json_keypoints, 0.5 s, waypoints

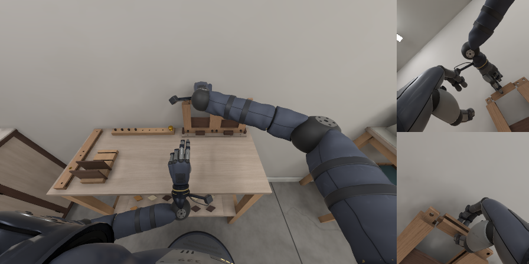R 676 126 254, 50 4 -86, 84 21 50, 18, tips 15 30 124, 24 63 125, 6 64 125, -10 43 56, -22 42 51. L 427 130 188, 98 21 3, 3 2 -100, 45, tips 15 -17 125, 24 -76 125, 6 -76 125, -10 -40 66, -22 -39 60. Base. Head 12 47. Camera 128 17 617, 67 14 -73, 21 -98 0
{"right": {"points": [615.8, 120.9, 357.7, 660.1, 122.2, 244.5, 691.9, 130.2, 263.4], "thumb": [15.2, 30.3, 124.4], "index": [24.1, 62.7, 125.2], "middle": [6.0, 63.5, 125.0], "ring": [-10.5, 42.6, 55.7], "little": [-22.1, 42.2, 50.7]}, "left": {"points": [309.6, 104.8, 184.0, 427.8, 131.0, 155.7, 425.8, 129.9, 220.5], "thumb": [15.0, -16.5, 124.7], "index": [23.8, -76.5, 125.4], "middle": [6.3, -76.2, 124.8], "ring": [-10.1, -40.3, 66.5], "little": [-21.7, -38.6, 59.7]}, "base": [0.0, 0.0, 0.000], "head": [0.209, 0.821]}

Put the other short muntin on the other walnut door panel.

{"right": {"points": [615.0, 122.4, 351.5, 665.0, 127.1, 241.9, 684.7, 131.8, 253.6], "thumb": [16.2, 44.2, 120.6], "index": [22.9, 55.5, 122.9], "middle": [6.4, 58.7, 123.2], "ring": [-10.7, 42.9, 55.4], "little": [-21.4, 41.3, 51.3]}, "left": {"points": [309.5, 104.7, 184.1, 427.7, 130.9, 155.9, 425.7, 129.8, 220.4], "thumb": [15.1, -16.4, 124.7], "index": [23.8, -76.7, 125.4], "middle": [6.2, -75.7, 124.7], "ring": [-10.2, -40.4, 66.4], "little": [-21.3, -38.8, 59.1]}, "base": [0.0, 0.1, 0.000], "head": [0.211, 0.820]}
